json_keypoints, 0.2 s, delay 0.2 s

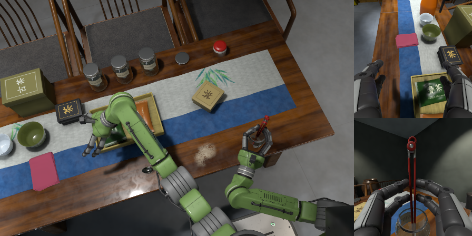R 460 -55 180, 76 -62 20, -63 -77 -1, 9, tips 18 -13 144, 18 12 144, -18 12 144, -18 -13 144. L 627 558 198, 9 67 -74, 99 -13 0, 126, tips 18 71 147, 18 -71 147, -18 -71 147, -18 71 147. Camera 139 299 1275, 39 -6 -92, -29 -96 -6
{"right": {"points": [369.4, 19.8, 156.5, 469.6, -43.6, 179.9, 450.9, -66.4, 179.8], "thumb": [18.4, -13.1, 144.2], "index": [18.4, 12.4, 143.8], "middle": [-18.4, 12.0, 143.7], "ring": [-18.4, -12.5, 143.8]}, "left": {"points": [616.7, 478.2, 287.0, 699.5, 548.6, 198.0, 554.6, 567.6, 198.3], "thumb": [18.4, 71.0, 146.7], "index": [18.4, -71.1, 146.7], "middle": [-18.4, -70.7, 146.8], "ring": [-18.4, 70.7, 146.7]}}

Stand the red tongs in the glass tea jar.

{"right": {"points": [369.3, 19.8, 156.2, 473.1, -39.4, 179.6, 447.5, -70.6, 179.4], "thumb": [18.4, -20.6, 144.6], "index": [18.4, 20.5, 144.4], "middle": [-18.4, 20.0, 144.2], "ring": [-18.4, -19.8, 143.8]}, "left": {"points": [616.8, 478.3, 287.0, 699.3, 548.8, 198.0, 555.0, 567.7, 198.3], "thumb": [18.4, 71.0, 146.8], "index": [18.4, -70.6, 146.6], "middle": [-18.4, -71.0, 146.7], "ring": [-18.4, 71.0, 146.6]}}
